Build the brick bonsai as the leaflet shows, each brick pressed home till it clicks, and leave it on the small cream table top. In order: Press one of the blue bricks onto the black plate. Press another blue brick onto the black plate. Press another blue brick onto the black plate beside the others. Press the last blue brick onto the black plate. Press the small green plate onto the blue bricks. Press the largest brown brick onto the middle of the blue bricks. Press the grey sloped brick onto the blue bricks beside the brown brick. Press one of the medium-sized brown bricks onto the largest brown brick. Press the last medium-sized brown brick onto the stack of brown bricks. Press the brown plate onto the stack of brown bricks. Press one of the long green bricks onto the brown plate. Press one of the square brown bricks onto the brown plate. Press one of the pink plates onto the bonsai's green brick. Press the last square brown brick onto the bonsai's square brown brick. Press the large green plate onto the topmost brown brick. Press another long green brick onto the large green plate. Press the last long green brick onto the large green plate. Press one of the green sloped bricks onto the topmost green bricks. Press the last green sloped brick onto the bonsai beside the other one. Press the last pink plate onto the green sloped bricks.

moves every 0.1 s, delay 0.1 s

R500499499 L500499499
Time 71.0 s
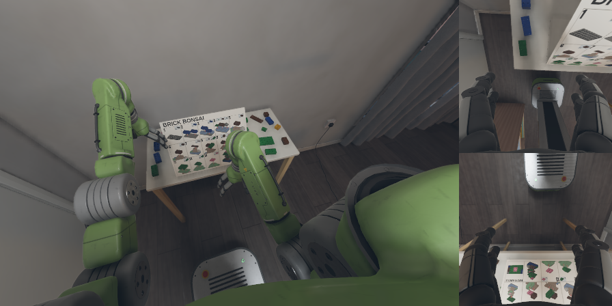C554 R508651320500600500404500471126t518426647i518574647m482574647r482426647e543616256 L414635355500600500596500528126t518574647i518426647m482426647r482574647e433590283

R500497499 L501497499
R500492499e500493501 L501492499e500492501
R501484499e500485501 L501484499e500485501
R501477499e500478501 L500476499e500479501
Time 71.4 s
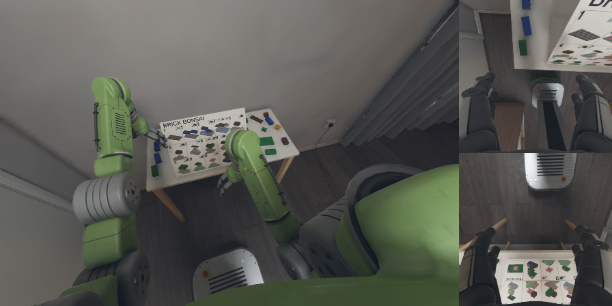C554 R508650319500600500404500471126t518426647i518574647m482574647r482426647e543615256 L414634355500600500596500528126t518574647i518426647m482426647r482574647e433589282

R501474499e499475501 L500473498e500476501
R500475499e499476501 L500475498e500476501
R500477499e500477501 L500477499e500477501
R500478499e500478501 L500477499e500477501
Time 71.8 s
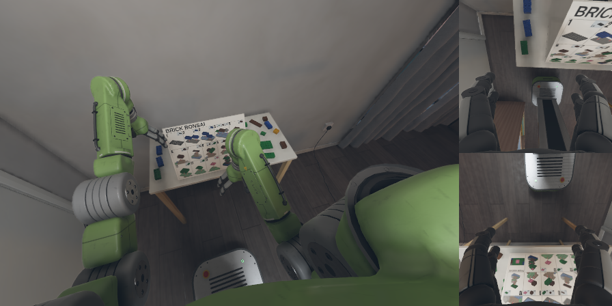C554 R508650320500600500404500471126t518426647i518574647m482574647r482426647e543615256 L414634355500600500596500528126t518574647i518426647m482426647r482574647e433589283

R501477499e500477501 L500476499e500477501
R501477499e500478500 L501477499e500478501
R500478498e500479501 L501478499e500478501
R500481498e500481501 L501480499e500480501
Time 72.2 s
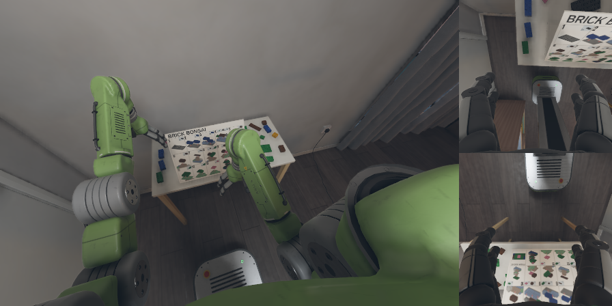C554 R508650319500600500404500471126t518426647i518574647m482574647r482426647e543615256 L414634355500600500596500528126t518574647i518426647m482426647r482574647e433589283

R500486499e500485500 L500486499e500484500
L500493499e500492500
hold
Re500500500 Le500500500
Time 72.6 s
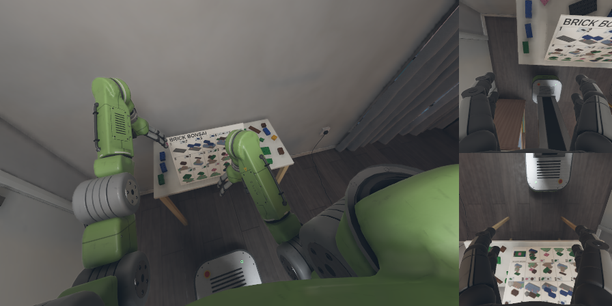C554 R508651320500600500404500471126t518426647i518574647m482574647r482426647e543615256 L414634355500600500596500528126t518574647i518426647m482426647r482574647e433589283

hold
hold
R505503505t500503500i500498500m500498500r500502500 L498503494500497500500t500497500i500503500m500503500r500497500
R509507513500497500500t500508500i500492500m500492500r500508500 L495508490500493500500t500492500i500509500m500509500r500491500
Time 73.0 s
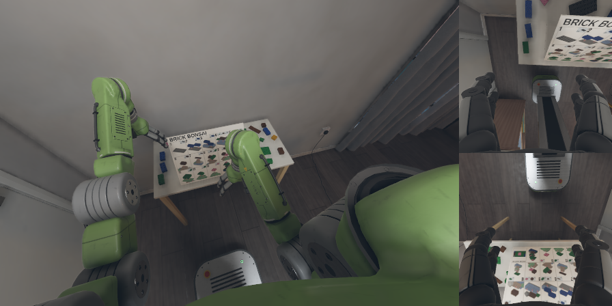C554 R509651320500600500404500471126t518427647i518573647m482573647r482427647e543615256 L413635355500600500595500530126t518573647i518427647m482427647r482573647e433589282

R513513522500488500500t500512500i500488500m500488500r500512500 L492516486500485500500t500488500i500512500m500512500r500488500
R516517528500477500500t500511500i500489500m500489500r500511500 L489522483500476500500t500489500i500511500m500511500r500489500
R518518530501469500500t500508500i500489500m500489500r500511500 L486527480500469500500t500492500i500511500m500511500r500489500
R518517530501464500500t500506500i500491500m500491500r500509500 L485530479500466500500t500494500i500504500m500504500r500496500
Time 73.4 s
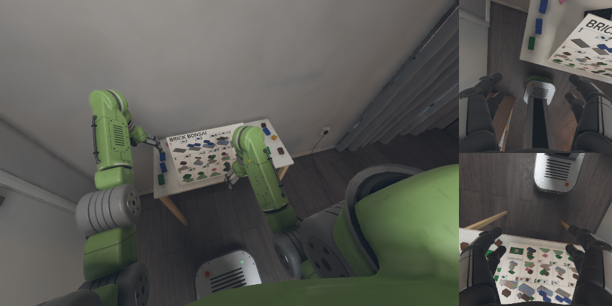C554 R515658332500600499417500444104t518440647i518560647m482560647r482440647e540618262 L409644348500600500581500559103t518560647i518440647m482440647r482560647e432598276

R517516528501461500500t500504500i500496500m500496500r500504500 L483532478500465500500t500495500i500504500m500504500r500496500
R516515526501461500500t500505500i500496500m500496500r500504500 L483531478500465500500t500495500i500504500m500504500r500496500
R516515525501461500500t500502500i500489500m500489500r500511500 L483532478500464500500t500498501i500513501m500513501r500487501
R516515526501461500500t500497500i500499500m500499500r500501500 L482532478499464500500t500503500i500501500m500501500r500499500
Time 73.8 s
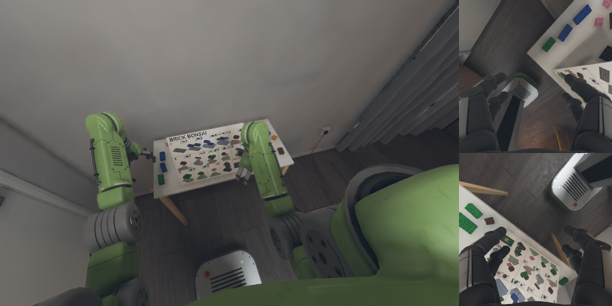C554 R522665344500600499460499408091t518446647i518552647m482552647r482448647e539618270 L401658339500600501540499591091t518554647i518447647m482447647r482553647e431611269

R516516527501461500500t500501500i500501500m500501500r500499500 L482532479499465500500t500499500i500500499m500500499r500500499
R517517529501462501500 L482531479500466501500t500489500i500514499m500514499r500486499
R518517530501466501500 L483529480500468501500t500498499i500499499m500499499r500501499
R518517530502472500500 L485525482500473500500t500500499i500497500m500497500r500503500
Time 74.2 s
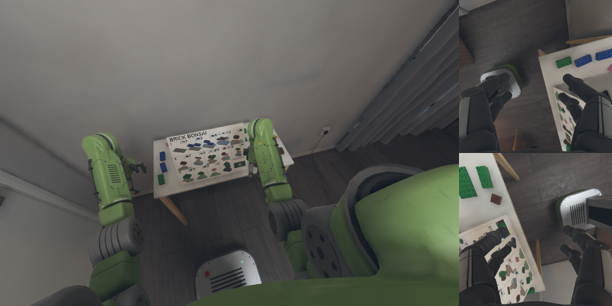C554 R529673356500600499513499401091t518446647i518553647m482553647r482447647e540617280 L394671331500600500491500600077t518549647i518456647m482456647r482544647e429620263

R516515526502483500500 L487520484500481500500
R512512520501493500500 L490515487500489500500
R507506511 L495508492500495501500
R503501503
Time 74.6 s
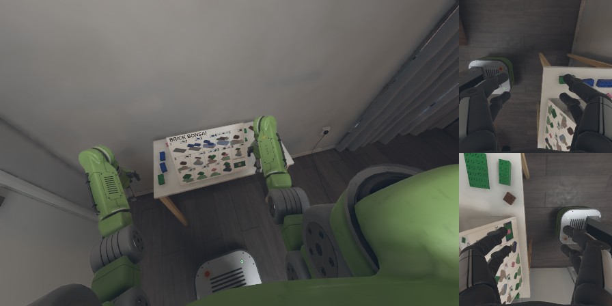C554 R534678365500600499528499404090t518447647i518553647m482553647r482447647e540618288 L389678326500600500472500596089t518553646i518448647m482448647r482552647e429624260

L500499498
hold
hold
hold
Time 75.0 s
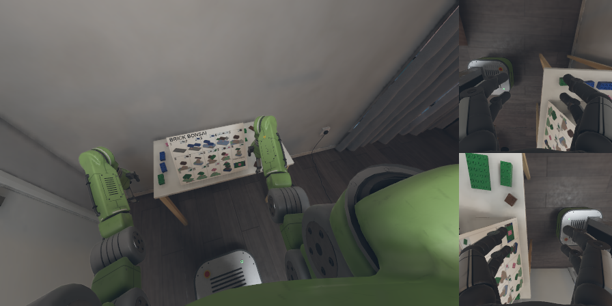C554 R534678365500600500528500404090t518447647i518553647m482553647r482447647e540618288 L389678326500600500472500596089t518553646i518447647m482447647r482553647e429625260

hold
R500499499
hold
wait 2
B504499500
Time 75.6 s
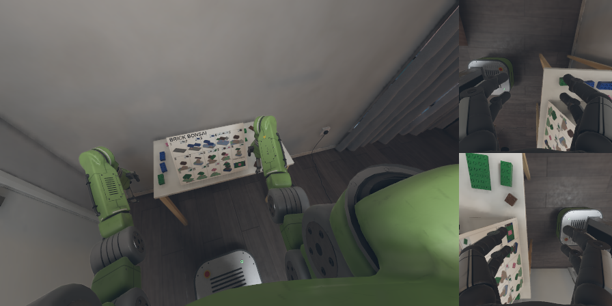C554 R534678365500600500528500404090t518447647i518553647m482553647r482447647e540618288 L389678326500600500472500596089t518553646i518447647m482447647r482553647e429624260

B510496500
B517493499
R501501502500500500500 L501500502 B524491499
B531489499
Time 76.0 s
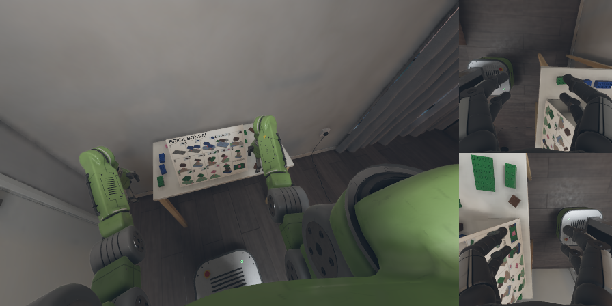C554 R534678366500600500528500404090t518447647i518553647m482553647r482447647e541618290 L389678327500600500472500596089t518553646i518447647m482447647r482553647e429625262

B537487498
B542485498
B546483498
B550481498
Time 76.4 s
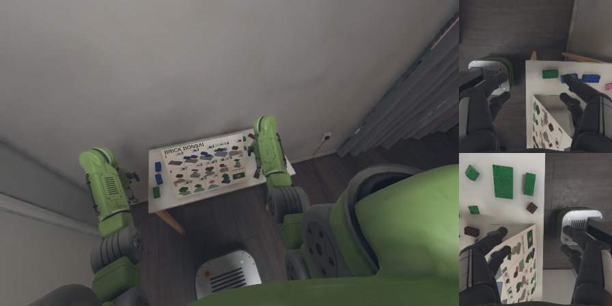C554 R534678365500600500528500404090t518447647i518553647m482553647r482447647e541618289 L389678326500600500472500596089t518553646i518447647m482447647r482553647e429624260

R501500499 B552481498
B555480498
B556480498
B556479497
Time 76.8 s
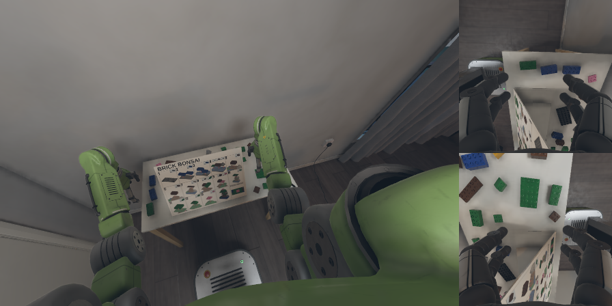C554 R534678365500600500528500404090t518447647i518553647m482553647r482447647e540618288 L389678326500600500472500596089t518553646i518447647m482447647r482553647e429624260

B554480498
B552481498
B549482498
B545483498
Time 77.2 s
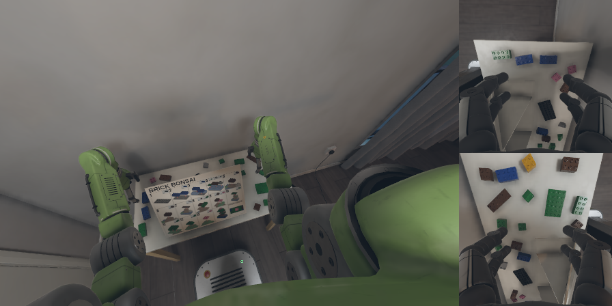C554 R534678364500600500528500404090t518447647i518553647m482553647r482447647e540618287 L389678325500600500472500596089t518553646i518447647m482447647r482553647e429624259

B541485498
B535487498
B529489499
L500499498 B523492499
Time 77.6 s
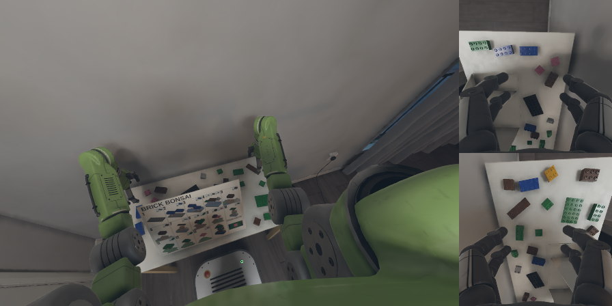C554 R534678364500600500528500404090t518447647i518553647m482553647r482447647e540618286 L389678325500600500472500596089t518553646i518447647m482447647r482553647e429624258

B516494499
B509497500
hold
hold
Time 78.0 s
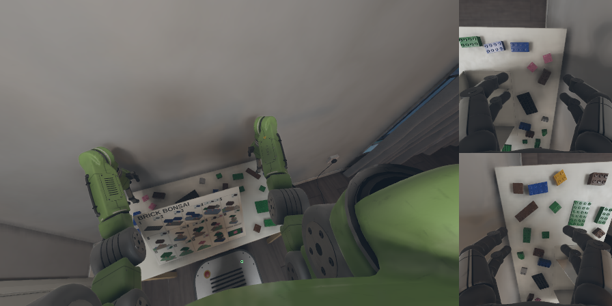C554 R534678364500600500528500404090t518447647i518553647m482553647r482447647e540618286 L389678325499600500472500596089t518553646i518447647m482447647r482553647e429624258

hold
hold
hold
hold
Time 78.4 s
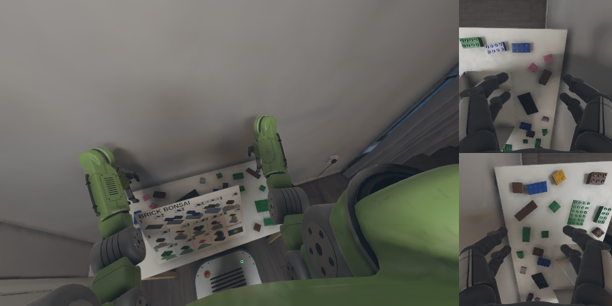C554 R534678365500600500528500404090t518447647i518553647m482553647r482447647e541618288 L389678326500600500472500596089t518553646i518447647m482447647r482553647e429624260

hold
hold
hold
R507503499500502500500t500502500i500499500m500499500r500501500 L498503494500498500500t500496500i500502500m500502500r500498500
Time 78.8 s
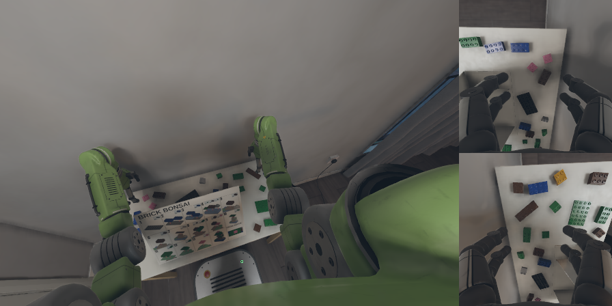C554 R534678365500600500528500404090t518447647i518553647m482553647r482447647e540618287 L389678325500600500472500596089t518553646i518447647m482447647r482553647e429624259

R514507501500505500500t500508500i500494500m500494500r500506500 L495507489500495500500t500491500i500508500m500508500r500492500
R521511503500515500500t500512500i500489500m500489500r500511500 L492511486500486500500t500487500i500512500m500512500r500488500
R525513505500526500500i500489500m500489500r500511500 L491513484500476500500i500512500m500512500r500488500
R525515504500534500500t500506500i500489500m500489500r500511500 L492514483500468500500i500510500m500510500r500490500
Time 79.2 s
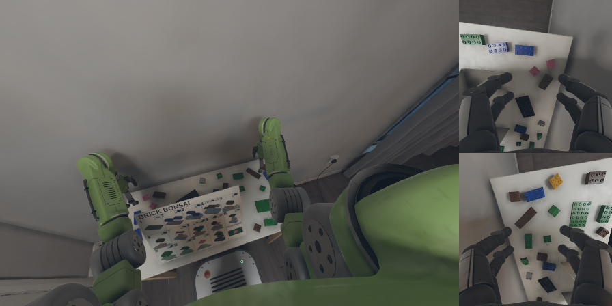C554 R542683366500600499507499400071t518457647i518544647m482544647r482456647e543620289 L386682321500600500453500588067t518541646i518457647m482457647r482543647e429627257

R524515503501538500500t500504500i500489500m500489500r500511500 L492514483500464500500t500497500i500505500m500505500r500495500
R522515502501540500500t500504500i500488500m500488500r500512500 L492513485501462500500t500501500i500501500m500501500r500499500
R519515502500540500500t500507500i500495500m500495500r500505500 L493513487501462500500t500492499i500512498m500512498r500488498
R517519502500539499500t500510500i500494500m500494500r500506500 L494514488500463500500t500498500i500501500m500501500r500499500
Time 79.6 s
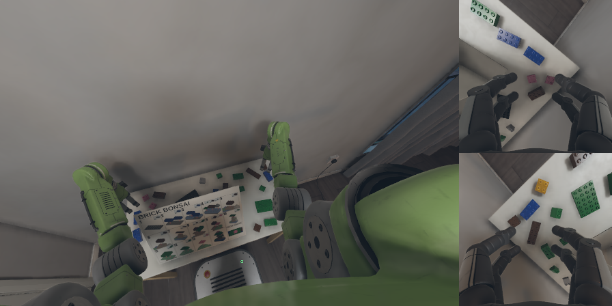C554 R551689368499600500452499413054t518462647i518533647m482533647r482467647e546624291 L382689314500600501414500551059t518538646i518463646m482463646r482537646e429632253

R516522502500539499500t500505499i500493498m500493498r500507498 L494515489500463500500t500493500i500509499m500509499r500491499
R514525502500536500500t500514497i500477494m500477494r500523494 L494517489500462500500t500502501i500496501m500496501r500504501
R511527501501531500500t500502499i500498499m500498499r500502499 L495520490500463500500
R508527500501521500500t500501500i500504501m500504501r500496501 L496523491500468500500
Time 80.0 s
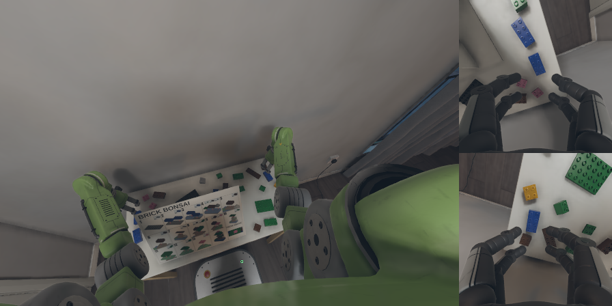C554 R557700369500600500414499449028t518475645i518518644m482518644r482482644e548628293 L380696310500600500400500498053t518535647i518466647m482466647r482534647e429635250

R505524499500512500500 L496524493500473500500
R502518499500506500500 L498523495500481500500
R501512499 L499521497500489500500
R500508499 L499516498
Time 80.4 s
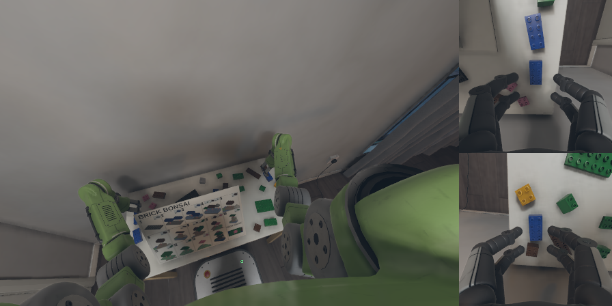C554 R558709369499600500409499459041t518471646i518528646m482528646r482472646e548630294 L379706308500600500405500469056t518536647i518464647m482464647r482536647e429638250

R500505500 L500511498
R500502499 L500506499
L500504499
hold
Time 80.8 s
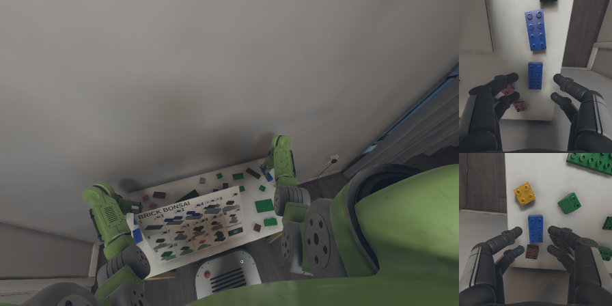C554 R558710369500600500409499459041t518471646i518528646m482528646r482472646e548630294 L379710308500600500405500469056t518536647i518464647m482464647r482536647e429638250

hold
hold
R500506499
R500513499
R500517498
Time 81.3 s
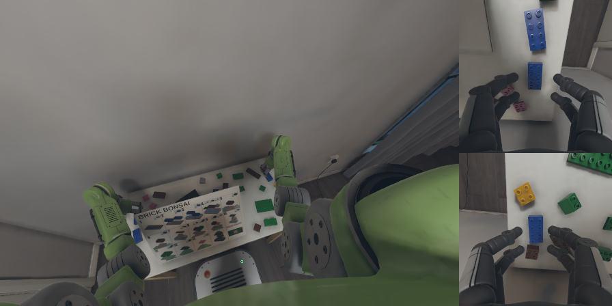C554 R558712369500600500409500459041t518471646i518528646m482528646r482472646e549631295 L379710308500600500405500469056t518536647i518464647m482464647r482536647e429638250

R500517499
R500517498
R500514499
R500508499
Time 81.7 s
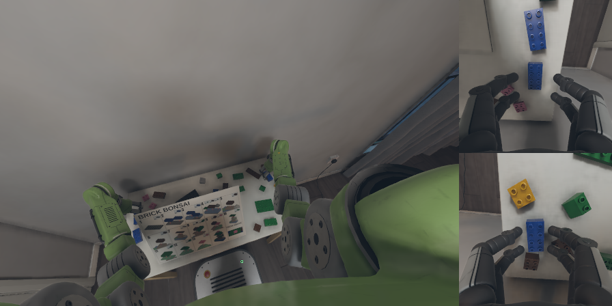C554 R558720369500600500409499459041t518471646i518528646m482528646r482472646e549632297 L379710308500600500405500469056t518536647i518464647m482464647r482536647e429638250

hold
hold
hold
R500500499t500504500i500496500m500496500r500504500
R500501499
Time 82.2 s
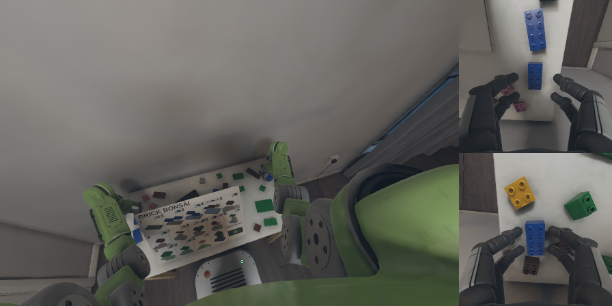C554 R558721369500600500409500459040t518472646i518528646m482528646r482472646e549632297 L379710308500600500405500469056t518536647i518464647m482464647r482536647e429638250

Ri500496500m500496500r500504500
Rt500504500i500496500m500496500r500504500
Ri500496500m500496500r500504500
Rt500504500i500496500m500496500r500504500
Rt500499500i500501500m500501500r500501500
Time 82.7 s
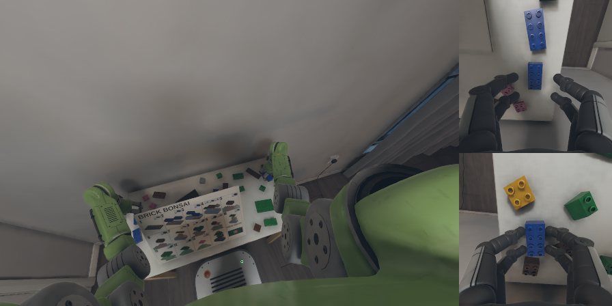C554 R558722369500600500409500459030t518477646i518523647m482523647r482477647e549632297 L379710308500600500405500469056t518536647i518464647m482464647r482536647e429638250

Rt500510497i500485495m500485495r500515495
Rt500521491i500469486m500469486r500531486
Rt500529486i500459477m500459477r500541477
hold
Ri500461478m500461478r500539478
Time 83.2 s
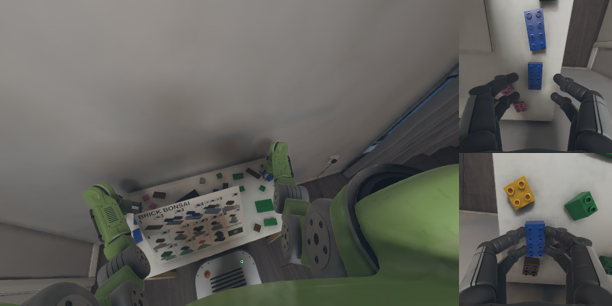C554 R558722369500600500409500459025t518480645i518520645m482521645r482480646e549632297 L379710308500600500405500469056t518536647i518464647m482464647r482536647e429638250

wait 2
R498492499500499500500
R493483498500496500500
R480476496501490500500
R466473492500483500500
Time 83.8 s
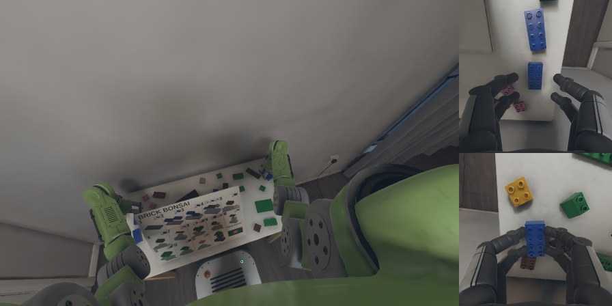C554 R554716368500600500412500453025t518480645i518520645m482521645r482480646e547632293 L378710308500600500405500469056t518536647i518464647m482464647r482536647e429638250

R453473489500479500500e484495485 Le499501501
R446475486500476500500
R443480483500476500500
R442484482500476500500
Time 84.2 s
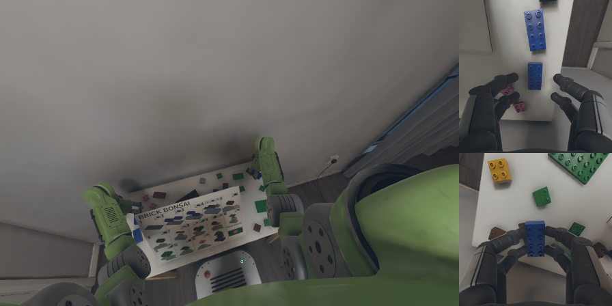C554 R533706363500600501432501426025t518480645i518520645m482521645r482480646e540631286 L379711308500600500405500469056t518536647i518464647m482464647r482536647e429639250

R442486481499477500500
R441488480499477501500
R441491479499477501500
R441494478500477501500
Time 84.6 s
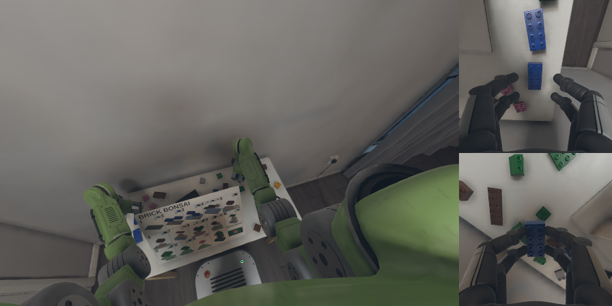C554 R507701355501600500461501408025t518480645i518520645m482521645r482480646e533631282 L379711308500600500405500469056t518536647i518464647m482464647r482536647e429639250

R442496477500477501500
R442498477500477501500
R442500476499477501500
R443503475499477500500
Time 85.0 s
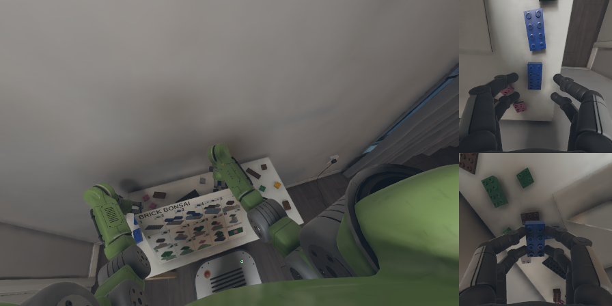C554 R482700345501600500494500400025t518480645i518520645m482521645r482480646e526630281 L379711308500600500405500469056t518536647i518464647m482464647r482536647e429639250

R443506475500476501500
R444510475500476501500
R446514475500476501500
R448517475500476501500
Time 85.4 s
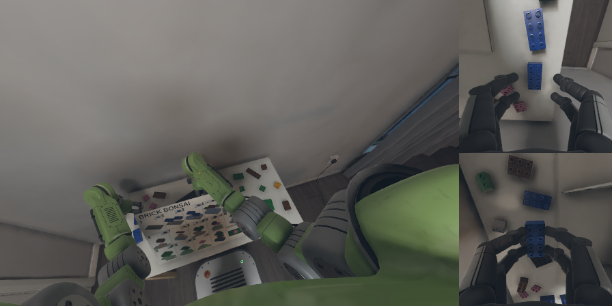C554 R458704335501600501529500404025t518480645i518520645m482521645r482480646e514628283 L379711308500600500405500469056t518536647i518464647m482464647r482536647e429639250

R454519477500478501500
R462520481500480501500
R472519485500484501500
R481515490500489502500 L502499499
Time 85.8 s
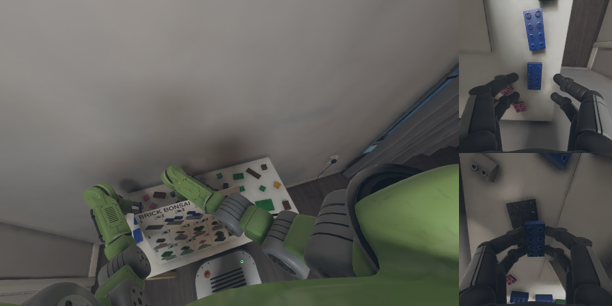C554 R441713326501600500556500417025t518480645i518520645m482521645r482480646e501625285 L379711308500600500405500469056t518536647i518464647m482464647r482536647e430639250

R489511494500493502500
R495508496500496501500
R498506497
R499503499
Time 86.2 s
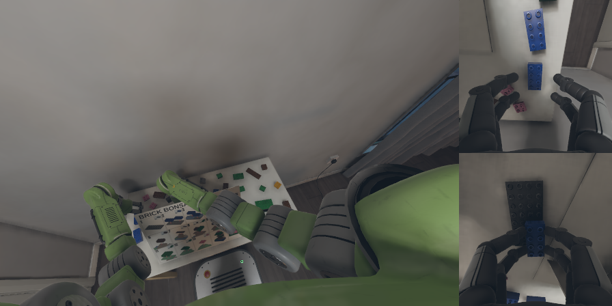C554 R438717324500600500562500421025t518480645i518520645m482521645r482480646e497624286 L379711308500600500405500469056t518536647i518464647m482464647r482536647e430639250

R500501499
hold
hold
hold
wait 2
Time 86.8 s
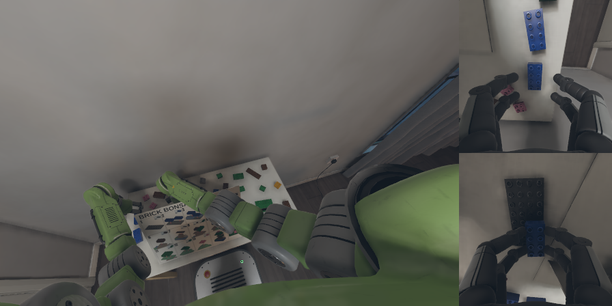C554 R437717324500600500562500421025t518480645i518520645m482521645r482480646e497624286 L379711308500600500405500469056t518536647i518464647m482464647r482536647e430639250

R502499500
hold
hold
R502499499
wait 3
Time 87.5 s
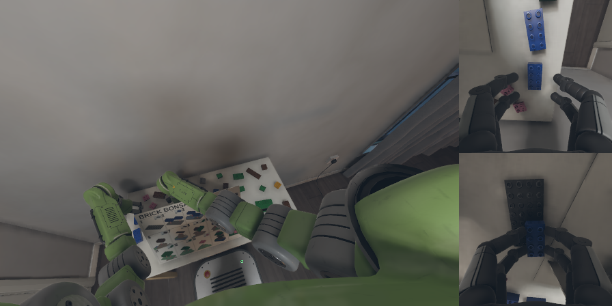C554 R438717324500600500562500421025t518480645i518520645m482521645r482480646e498624286 L379711308500600500405500469056t518536647i518464647m482464647r482536647e430639250

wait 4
R502500500
R502502500
R502504500
R501504499
R501504499
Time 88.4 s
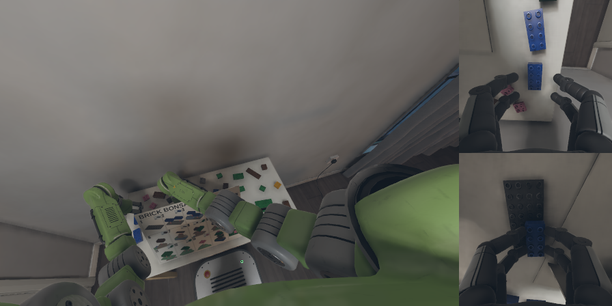C554 R438719325500600500561500421025t518480645i518520645m482521645r482480646e497624286 L379711308500600500405500469056t518536647i518464647m482464647r482536647e430639250

R501504499
R502505499
R503506498
R504508498
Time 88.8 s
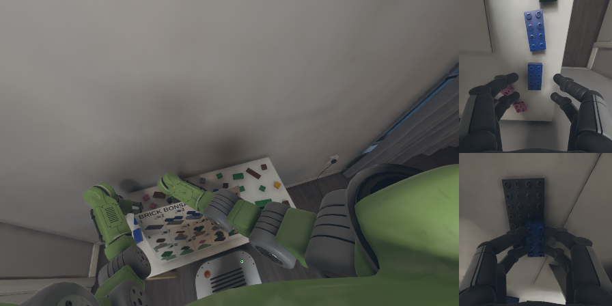C554 R437720325500600501561501421025t518480645i518521645m482521645r482480645e496624287 L379711308500600500405500469056t518536647i518464647m482464647r482536647e429639250

R505510497
R505512497
R506514497
R507515496
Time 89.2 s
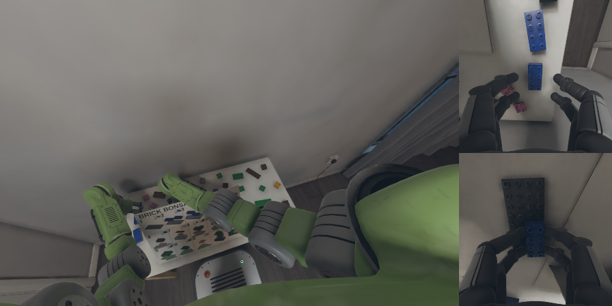C554 R437721325499600501562501421025t518480645i518520645m482521645r482480645e495624288 L379711309500600500405500469056t518536647i518464647m482464647r482536647e429639251

R508516496
R501500500500500500500
R501499500499500499500
hold
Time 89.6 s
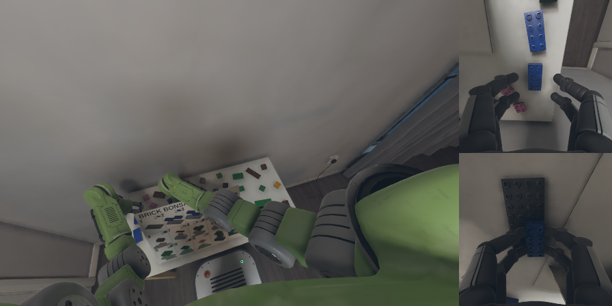C554 R437721325500600501562501421025t518480645i518520645m482520645r482480645e495624287 L379711308500600500405500469056t518536647i518464647m482464647r482536647e429639251

R502500499
hold
hold
R504500498
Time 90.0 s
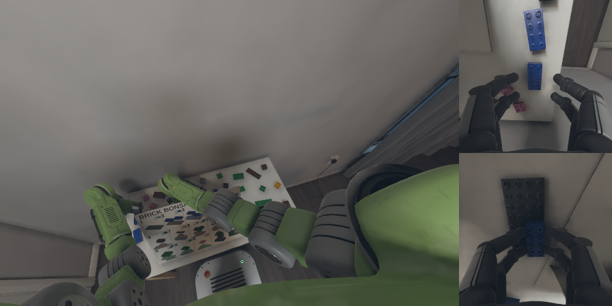C554 R437721325500600500562500421025t518480645i518520645m482520645r482480645e496624287 L379711308500600500405500469056t518536647i518464647m482464647r482536647e430639250

R503499498
hold
hold
hold
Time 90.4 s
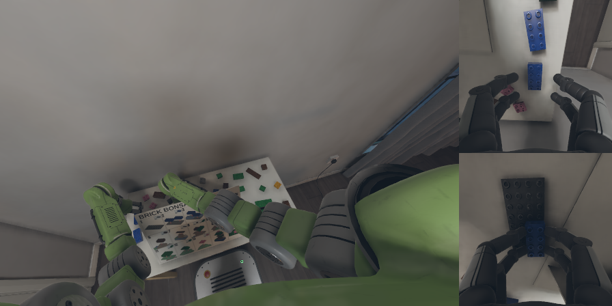C554 R438721324500600500562500421025t518480645i518520645m482521645r482480645e497624286 L379711308500600500405500469056t518536647i518464647m482464647r482536647e430639250

R501500500t500521492i500469486m500469486r500530486 L501506500t500497500i500503500m500503500r500497500
Rt500507498i500489497m500489497r500511497 L502513500t500495500i500505500m500505500r500495500
R502501499t500499500i500500501m500500501r500500501 L502517500t500495500i500505500m500505500r500495500
R502501499t500499500i500501500m500501500r500499500 L502518500t500494500i500505500m500505500r500495500
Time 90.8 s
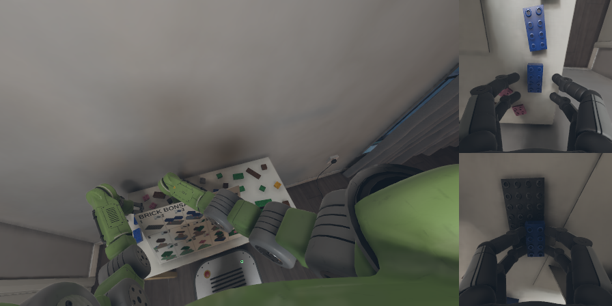C554 R438721325500600500562500421027t518478646i518521646m482522646r482479646e496624287 L379716308500600500405500469048t518532647i518468647m482468647r482532647e429640251

R502500499t500499500i500501500m500501500r500499500 L501516500t500494500i500506500m500506500r500494500
R502499499t500498499i500502499m500502499r500499499 L501513500t500494500
R502496499t500495500i500505500m500505500r500494500 L501509499t500494500i500506500m500506500r500494500
R502493499t500493500i500507500m500507500r500493500 L501504500t500494500i500506500m500506500r500494500
